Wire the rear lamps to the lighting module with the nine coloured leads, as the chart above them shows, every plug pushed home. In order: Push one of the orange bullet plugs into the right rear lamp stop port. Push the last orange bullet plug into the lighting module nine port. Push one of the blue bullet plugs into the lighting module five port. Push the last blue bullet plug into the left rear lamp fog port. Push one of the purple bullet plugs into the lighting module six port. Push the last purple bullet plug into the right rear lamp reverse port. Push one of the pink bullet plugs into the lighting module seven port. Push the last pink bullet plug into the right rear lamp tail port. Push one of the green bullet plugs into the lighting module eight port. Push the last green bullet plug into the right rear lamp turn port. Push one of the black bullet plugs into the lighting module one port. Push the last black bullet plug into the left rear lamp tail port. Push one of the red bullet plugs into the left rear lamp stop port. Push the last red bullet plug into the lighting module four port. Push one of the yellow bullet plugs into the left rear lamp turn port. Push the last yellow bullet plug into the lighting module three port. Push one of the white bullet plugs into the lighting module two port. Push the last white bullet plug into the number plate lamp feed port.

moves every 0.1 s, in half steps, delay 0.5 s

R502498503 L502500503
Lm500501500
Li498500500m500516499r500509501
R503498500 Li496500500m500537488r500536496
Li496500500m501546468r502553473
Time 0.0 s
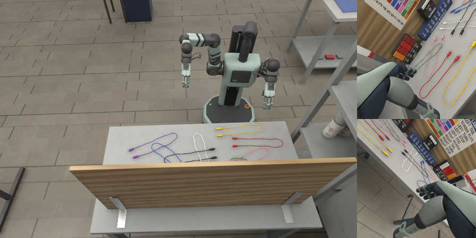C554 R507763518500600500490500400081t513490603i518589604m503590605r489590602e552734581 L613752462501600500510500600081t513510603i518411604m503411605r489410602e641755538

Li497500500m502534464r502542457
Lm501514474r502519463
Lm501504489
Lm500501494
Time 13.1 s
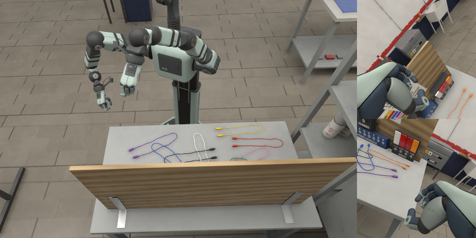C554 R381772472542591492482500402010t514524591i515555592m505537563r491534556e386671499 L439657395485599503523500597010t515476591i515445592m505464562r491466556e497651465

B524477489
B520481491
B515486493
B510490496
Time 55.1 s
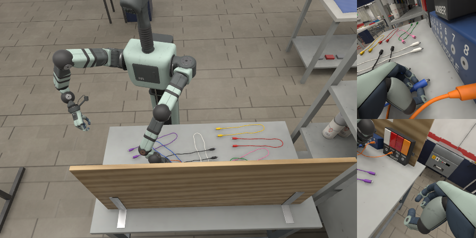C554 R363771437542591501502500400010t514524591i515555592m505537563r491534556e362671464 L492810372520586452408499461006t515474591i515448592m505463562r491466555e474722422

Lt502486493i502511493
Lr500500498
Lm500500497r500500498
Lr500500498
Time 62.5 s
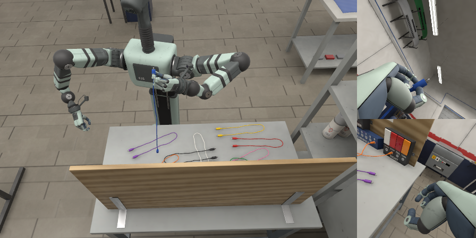C554 R363771437542591501502500400010t514524591i515555592m505537563r491534556e362671464 L468649410412459525506542590002t514471590i515451591m505462552r491464547e564677459

L423498478
L420498476
L420498476
L421500475
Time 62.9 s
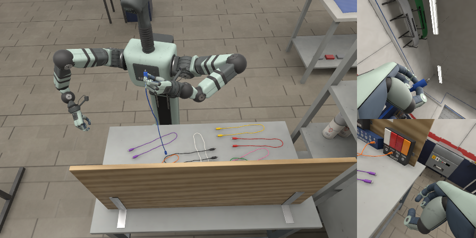C554 R363771437542591501502500400010t514524591i515555592m505537563r491534556e362671464 L459650406412460525506542590002t514471590i515451591m505462552r491464547e557673451

L422498476
L422498476
L424498475
L431500478
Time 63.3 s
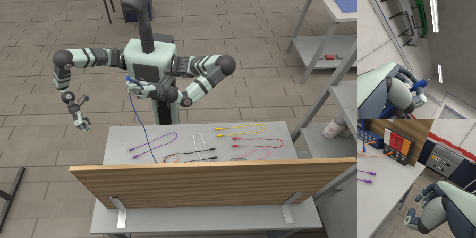C554 R363771437542591501502500400010t514524591i515555592m505537563r491534556e362671464 L444650402412460525506542590002t514471590i515451591m505462552r491464547e545668442

L440504481
L454532486
L468564493503500500500
L499590508509502496500
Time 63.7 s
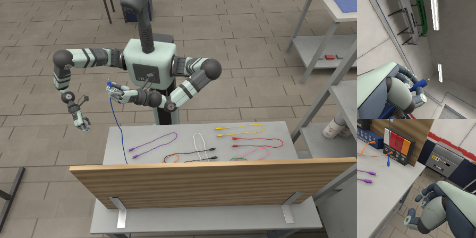C554 R363771437542591501502500400010t514524591i515555592m505537563r491534556e362671464 L425650395412460525506543590002t514471590i515451591m505462552r491464547e525665433

L530598525516506491500
L558596540521510485500
L577590547528514480500
L585586545530518477500
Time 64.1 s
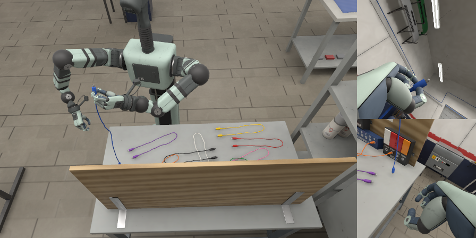C554 R363771437542591501502500400010t514524591i515555592m505537563r491534556e362671464 L415654392412460525507543590001t514471590i515451591m505462552r491464547e516667429

L585588538530518474500
L585590531529516472500
L580584524525514473500
L552552515515508482500
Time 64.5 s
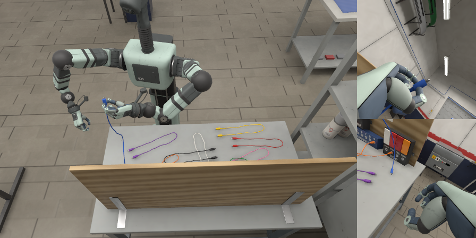C554 R363771437542591501502500400010t514524591i515555592m505537563r491534556e362671464 L424677398410464525515527595001t514471590i515451591m505462552r491464547e524673427

hold
L500502503500502497500
hold
hold
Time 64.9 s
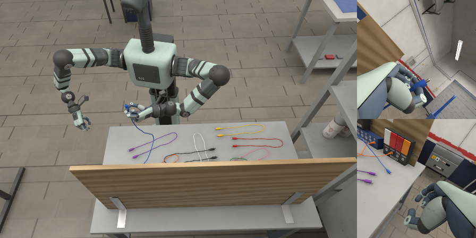C554 R363771437542591501502500400010t514524591i515555592m505537563r491534556e362671464 L439693404407474528527504596001t514471590i515451591m505462552r491464547e539673433

hold
hold
L504498502t504482489
L506498501
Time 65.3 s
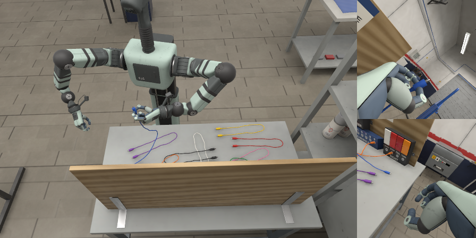C554 R363771437542591501502500400010t514524591i515555592m505537563r491534556e362671464 L443698405407478529530498595002t514471590i515451591m505462552r491464547e545673438

hold
hold
hold
L536532506504498488500
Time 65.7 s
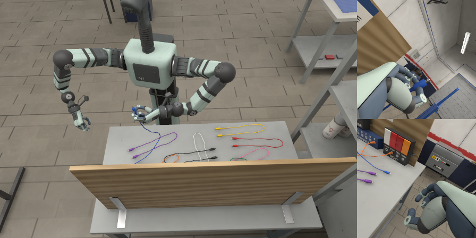C554 R363771437542591501502500400010t514524591i515555592m505537563r491534556e362671464 L444698406407478529530499595002t514471590i515451591m505462552r491464547e545673438

L573568507510496476500
L596584504513494469500e555498557
L594584495513494469500
L592582482513494469500
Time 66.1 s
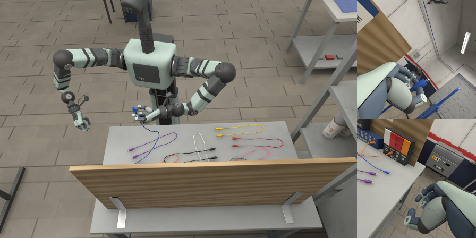C554 R363771437542591501502500400010t514524591i515555592m505537563r491534556e362671464 L444698405407478529530499595002t515471590i515451591m505462552r491464547e546673438

L590580471512490472500
L589576467509480471500
L589576467507470471500e481472504
L592574467503456469500e449456480
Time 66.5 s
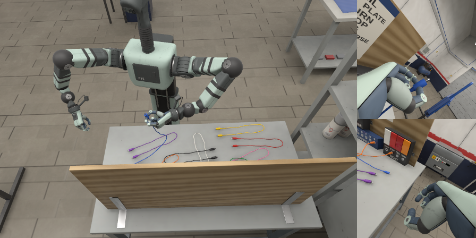C554 R363771437542591501502500400010t514524591i515555592m505537563r491534556e362671464 L461714405403495524525486596002t515471590i515451591m505462552r491464547e556673449

L589574470503446469500e443464467
L584576470506438467500e462484470
L580580468510432466500e473498472
L576582469515430465500
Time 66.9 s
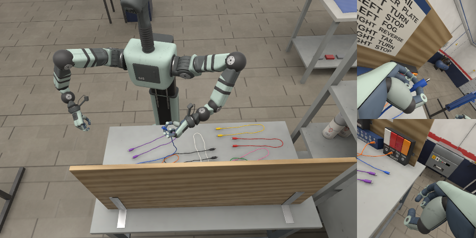C554 R363771437542591501502500400010t514524591i515555592m505537563r491534556e362671464 L478729399402511514511476596002t515471590i515451591m505462552r491464547e559672454

L567580470517432469500
L550568474517442476500
L535558480516452481500
L529550482517458483500
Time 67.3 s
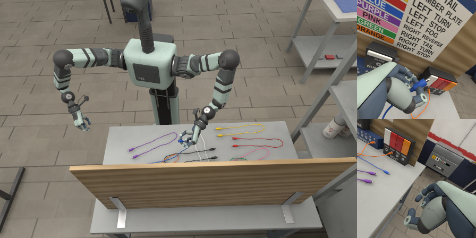C554 R363771437542591501502500400010t514524591i515555592m505537563r491534556e362671464 L497745391409534477468475591002t515471590i515451591m505462552r491464547e550666449

L529550485520458486500
L530550487521454488500
L531554485521452488500
L527566486525446490500
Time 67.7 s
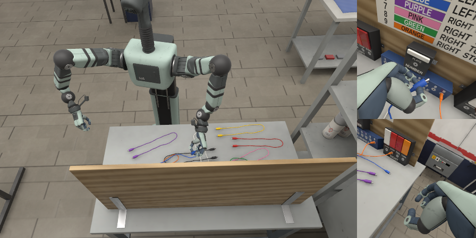C554 R363771437542591501502500400010t514524591i515555592m505537563r491534556e362671464 L511761384434554447428477565002t515471590i515451591m505462552r491464547e539665440

L519584489530438491500
L509594481527446493500
L502598472517464496500
L500586466509482499500
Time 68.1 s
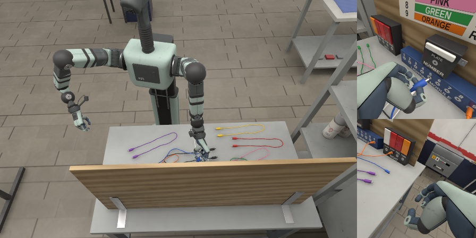C554 R363771437542591501502500400010t514524591i515555592m505537563r491534556e362671464 L519773379461569439408478534002t515471590i515451591m505462552r491464547e507667428

L502566464
L503538476
hold
hold
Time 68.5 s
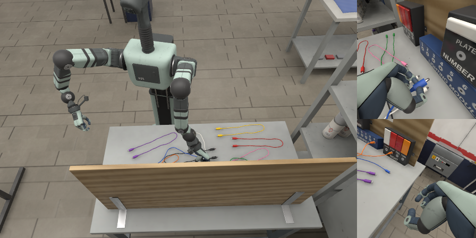C554 R363771437542591501502500400010t514524591i515555592m505537563r491534556e362671464 L522789375484579441402480499002t515471590i515451591m505462552r491464547e497679422

hold
hold
L500500500
L501500494
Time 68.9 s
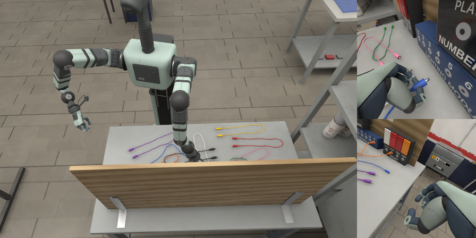C554 R363771437542591501502500400010t514524591i515555592m505537563r491534556e362671464 L522801369487581443402480494002t515471590i515451591m505462552r491464547e496693417

L502500482503504500500
L504500471506508501500
L504500463506508501500
L503500466506508501500
L502498472
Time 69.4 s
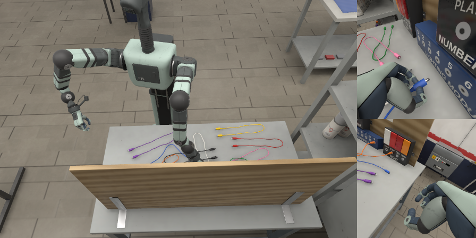C554 R363771437542591501502500400010t514524591i515555592m505537563r491534556e362671464 L522801369487581443402480494002t515471590i515451591m505462552r491464547e496694417

L502498482
L501498487
L501498492
hold
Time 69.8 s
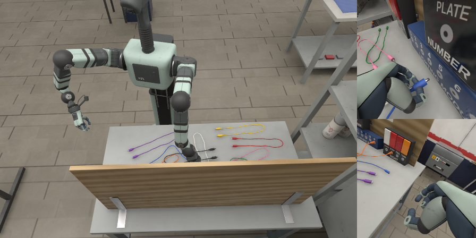C554 R363771437542591501502500400010t514524591i515555592m505537563r491534556e362671464 L522802362484583446402480498002t515471590i515451591m505462552r491464547e497695416

hold
hold
L500496493497498500500
L499492488496496501500
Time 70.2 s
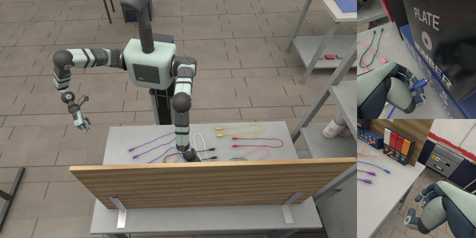C554 R363771437542591501502500400010t514524591i515555592m505537563r491534556e362671464 L522802359483583447402479499002t515471590i515451591m505462552r491464547e498696416

L500490486494494499500
L500488483493494500500
L499492481493496500500
L497492478490498500500
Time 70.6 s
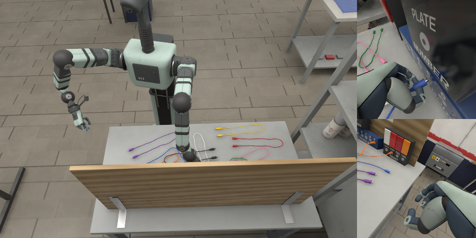C554 R363771437542591501502500400010t514524591i515555592m505537563r491534556e362671464 L522802358483583447402480499002t515471590i515451591m505462552r491464547e498696416

L497494475
L496494473493500500500
hold
hold
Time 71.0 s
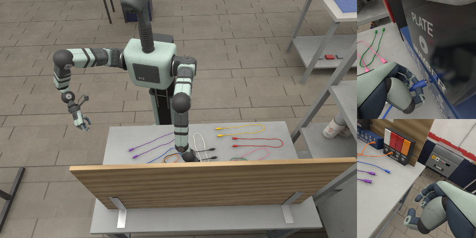C554 R363771437542591501502500400010t514524591i515555592m505537563r491534556e362671464 L522801357486582445402480495002t513470590i515450591m505462552r491464547e497697416

hold
L500494490t504484491i503516490m500500501r500500501
L503496498t503493496i502508495m500501504r500502503
L503496500t502503500i500499499m500502507r500501504
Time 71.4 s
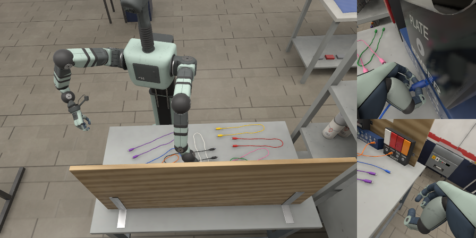C554 R363771437542591501502500400010t514524591i515555592m505537563r491534556e362671464 L522801356487580442402480495001t513470589i515450591m505462552r491464547e497699416

L503494505t502506501i499495500m500500505r500502506
L501478519t502506502i499494501m500500505r500501506
L496462537500502500500i499496501m500500504
L469444553500512497500t500502500i500499500m500500503
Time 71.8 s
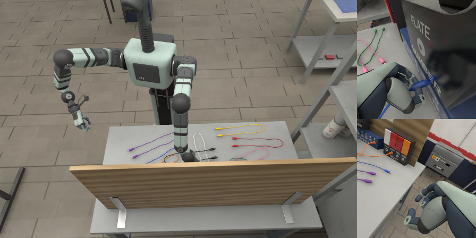C554 R363771437542591501502500400010t514524591i515555592m505537563r491534556e362671464 L522801356486580441402480495002t513470590i516450591m505463554r491464548e497698416

L440442564502524496500
L408458560501538494500t499500500e442448529
L384484547503548493500
L373500538501554492500
